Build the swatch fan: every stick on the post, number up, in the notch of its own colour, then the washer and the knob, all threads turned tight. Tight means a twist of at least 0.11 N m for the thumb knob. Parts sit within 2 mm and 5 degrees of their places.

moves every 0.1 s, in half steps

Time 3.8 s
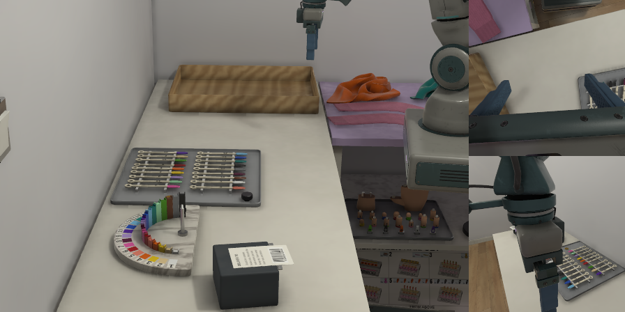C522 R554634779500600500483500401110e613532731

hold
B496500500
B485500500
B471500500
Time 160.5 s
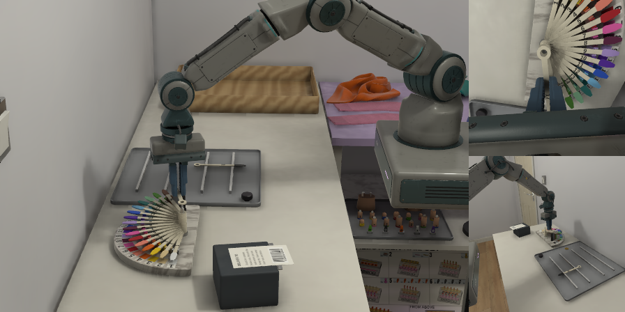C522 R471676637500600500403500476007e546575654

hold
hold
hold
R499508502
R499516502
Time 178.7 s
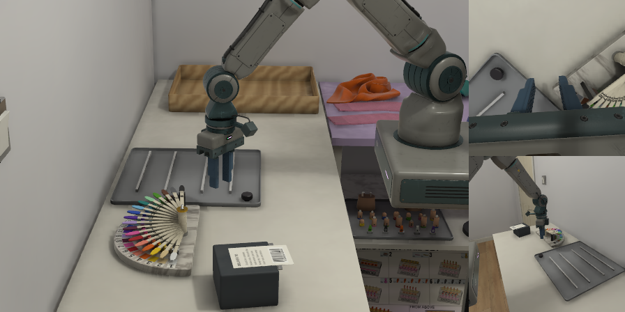C522 R495679657500600500444500417035e554556669

R563546590500424500500
R558544584501430498500
R545536564501446498500
R525520538501468498500
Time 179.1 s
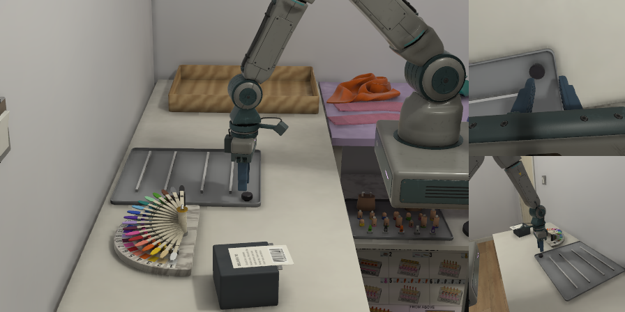C522 R507688674500600500491500400035e552554683

R512508518500486500500
R504504506500496500500
hold
hold
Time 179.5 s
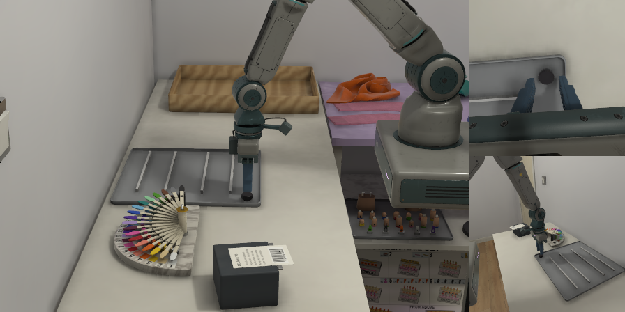C522 R509689677500600500497500400035e552554684

hold
R500504500
R499512502
R499526502
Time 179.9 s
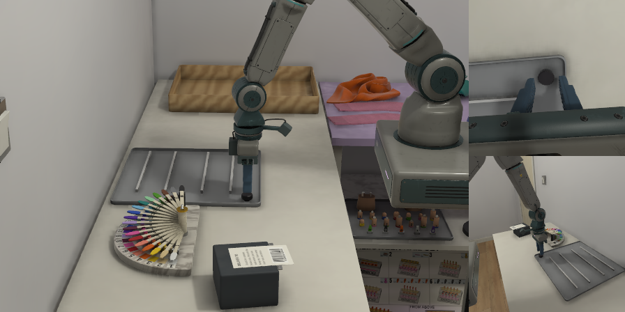C522 R509690677500600500497500400035e551555684

R501534503
R499528502
R500518500
R500508500
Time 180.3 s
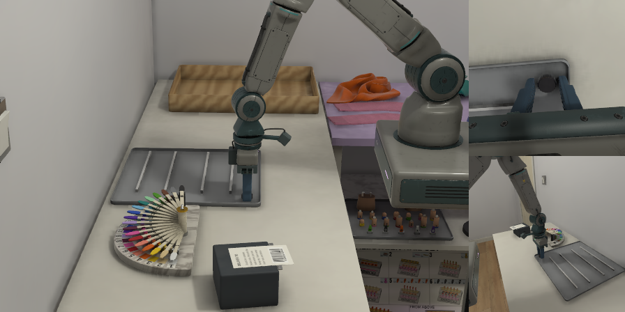C522 R508696677500600500497500400035e547559684

hold
hold
R500500500500500500465
hold
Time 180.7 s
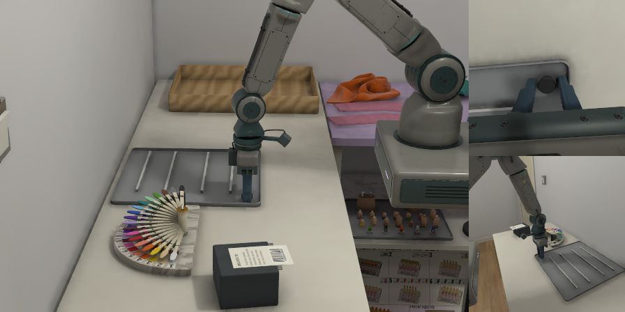C522 R508696677500600500497500400026e547559684

hold
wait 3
R500492500
R501480498500496500500
R497456492500486500500
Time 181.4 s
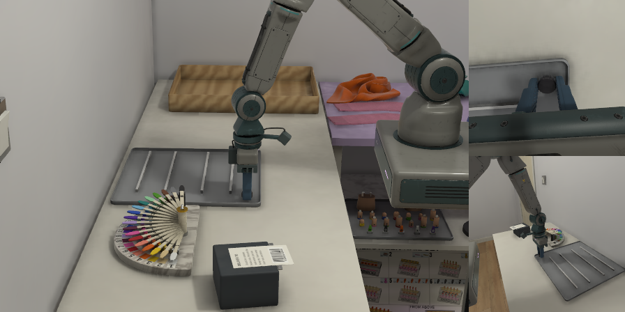C522 R508695677500600500498500400026e548558684

R488432482500470500500
R477414467500444500500
R469410455501420498500
R463416448501408498500
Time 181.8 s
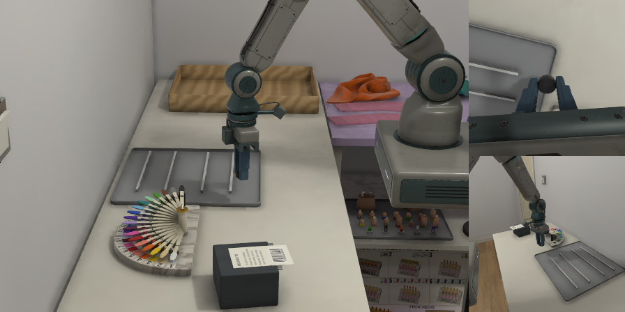C522 R504677670500600500537500407026e556550687

R461430443500404500500
R461456443500402500500
R461482441500400500500
R461496441500400500500
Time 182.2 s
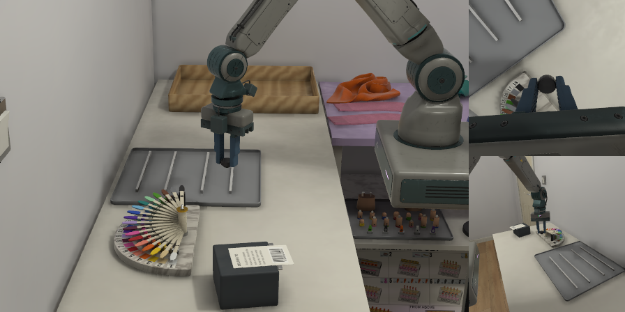C522 R496667658500600500590500457026e555551689

R461500443500402500500
R463500444500402500500
R461500443500400500500
R461500441500400500500
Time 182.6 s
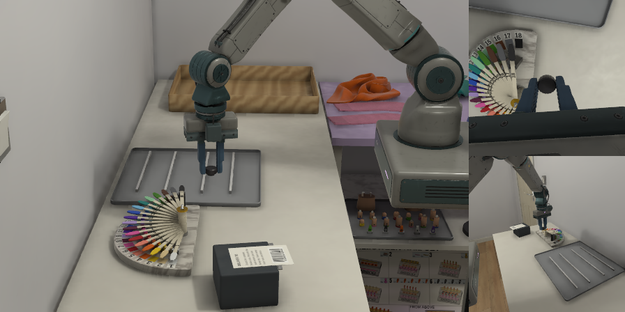C522 R487667646500600501596500530026e546560689

R461502441498402499500
R463502442498402499500
R463500444499402502500
R465500447499408502500
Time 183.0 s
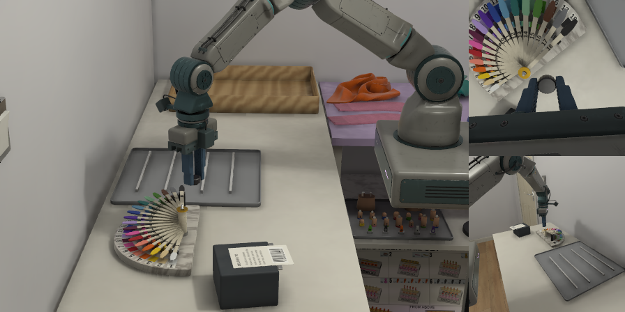C522 R478667633500600500550500586026e538571687

R470500453500420500500
R478500469500446500500
R489500485499470502500
R496500494499488502500
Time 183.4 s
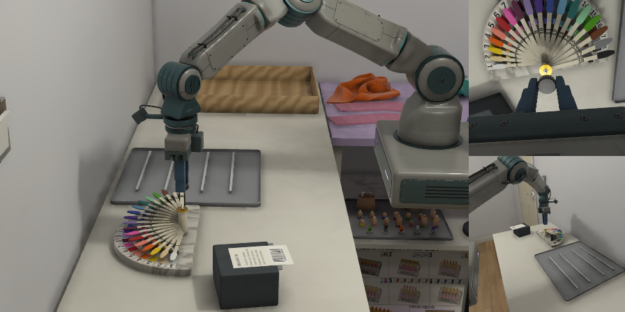C522 R474667626500600500509500600026e534579683

hold
hold
R500500500500500500500
R500500500
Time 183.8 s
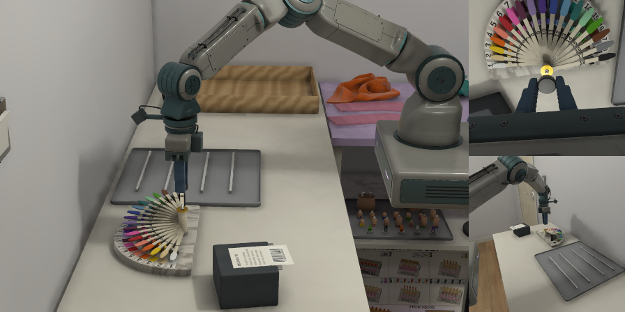C522 R473667626500600500508500600026e533579683

R500512500
R502526501
R502532501
R500530500
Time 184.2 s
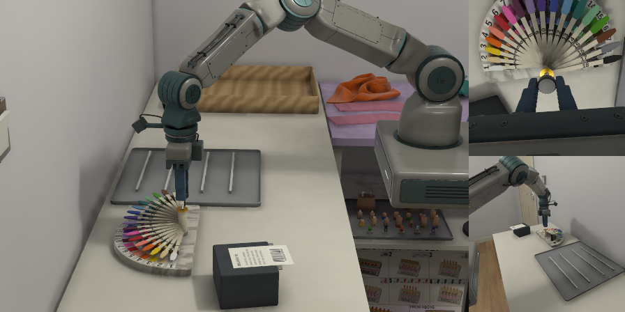C522 R474672626500600500508500600026e532581683

R500522500
R499514502
R499510502
R500508500
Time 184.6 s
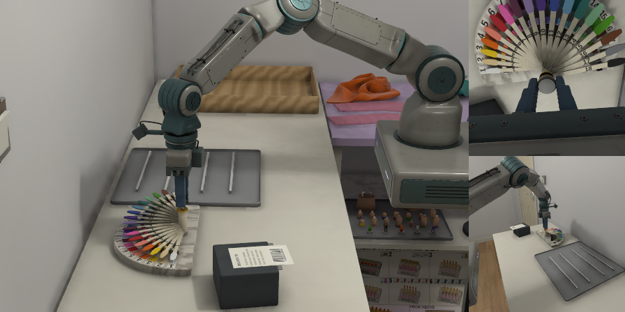C522 R473676626500600500508500600026e532583683

R500506500
R500506500
hold
hold
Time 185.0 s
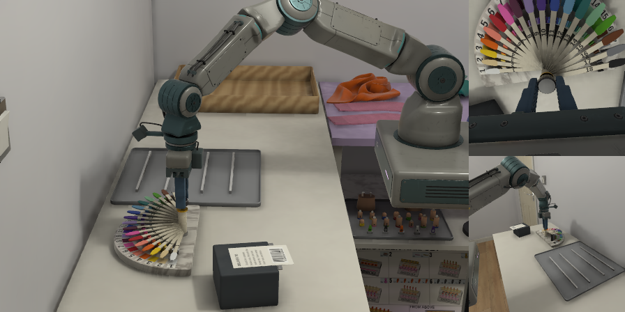C522 R473676626500600500508500600026e531583682

R500504500500524500500
R500504500500552500500
R500504500500580500500
R500504500500602500500
